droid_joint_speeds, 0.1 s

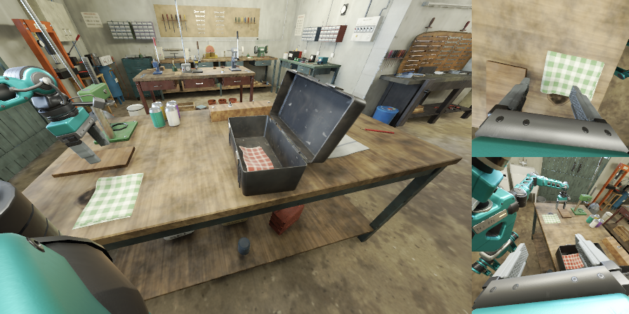R joints 98 36 -48 84 -39 91 -62, 381 -77 485, -29 83 -47, 78 49 39, 94. L joints 85 114 -81 91 -82 87 -66, 244 630 151, 15 -5 -99, -69 -72 -7, 80. Torso joints 203. Camera 114 44 440, 68 40 -61, 51 -86 0

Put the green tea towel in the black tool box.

[0.00, 0.00, 0.00, 0.00, 0.00, 0.00, 0.00, 0.00, -0.06, 0.00, -0.26, 0.00, 0.02, -0.31, -0.04, 0.15, 0.000]
